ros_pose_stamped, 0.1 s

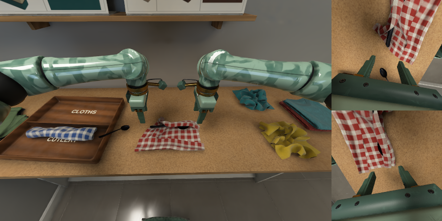R 509 -136 919, 1 0 -100, 100 0 1, 61. L 510 94 919, 0 0 -100, -100 0 0, 59. Base. Head 0 46. Camera 194 0 1267, 70 0 -72, 0 -100 0
right_pose: {position: {x: 0.5090, y: -0.1364, z: 0.9189}, orientation: {x: 0.708, y: 0.707, z: 0.006, w: 0.003}}
right_gripper: {position: 0.0611}
left_pose: {position: {x: 0.5096, y: 0.0941, z: 0.9189}, orientation: {x: 0.708, y: -0.706, z: -0.002, w: 0.000}}
left_gripper: {position: 0.0595}
base: {forward: 0.0000, left: 0.0000, turn_left: 0.000}
head: {pan: 0.001, tilt: 0.799}

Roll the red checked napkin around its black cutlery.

right_pose: {position: {x: 0.5086, y: -0.1394, z: 0.9183}, orientation: {x: 0.708, y: 0.707, z: 0.006, w: 0.004}}
right_gripper: {position: 0.0561}
left_pose: {position: {x: 0.5151, y: 0.0871, z: 0.9183}, orientation: {x: 0.708, y: -0.706, z: 0.001, w: -0.002}}
left_gripper: {position: 0.0565}
base: {forward: 0.0001, left: -0.0001, turn_left: 0.000}
